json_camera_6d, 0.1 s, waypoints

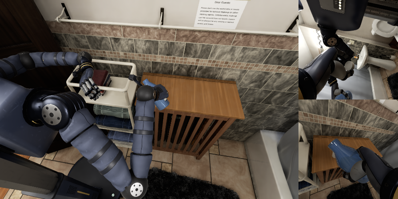R 28 -13 772, -13 40 91, 73 -58 36, 33, tips 15 20 122, 21 69 123, 4 67 123, -12 75 120, -28 91 109. L -256 -19 718, 61 77 17, 22 -38 90, 27, tips 15 -25 124, 21 -67 125, 4 -67 125, -13 -62 122, -28 -64 109. Camera 766, -2 -61 -79
{"right": {"position": [0.028, -0.013, 0.772], "rotation": [-0.672, -0.709, 0.213, 0.729, -0.582, 0.361], "gripper": 0.033, "thumb": [0.015, 0.020, 0.122], "index": [0.021, 0.069, 0.123], "middle": [0.004, 0.067, 0.123], "ring": [-0.012, 0.075, 0.120], "little": [-0.028, 0.091, 0.109]}, "left": {"position": [-0.256, -0.019, 0.718], "rotation": [-0.758, 0.513, 0.403, 0.223, -0.376, 0.899], "gripper": 0.027, "thumb": [0.015, -0.025, 0.124], "index": [0.021, -0.067, 0.125], "middle": [0.004, -0.067, 0.125], "ring": [-0.013, -0.062, 0.122], "little": [-0.028, -0.064, 0.109]}}

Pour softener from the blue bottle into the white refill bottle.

{"right": {"position": [0.065, -0.021, 0.806], "rotation": [-0.618, -0.749, 0.241, 0.786, -0.598, 0.158], "gripper": 0.018, "thumb": [0.020, 0.062, 0.108], "index": [0.020, 0.048, 0.118], "middle": [0.004, 0.058, 0.120], "ring": [-0.012, 0.067, 0.118], "little": [-0.028, 0.091, 0.108]}, "left": {"position": [-0.256, -0.018, 0.718], "rotation": [-0.757, 0.514, 0.403, 0.224, -0.375, 0.899], "gripper": 0.012, "thumb": [0.016, -0.044, 0.119], "index": [0.020, -0.054, 0.122], "middle": [0.005, -0.060, 0.123], "ring": [-0.013, -0.062, 0.122], "little": [-0.028, -0.063, 0.109]}}
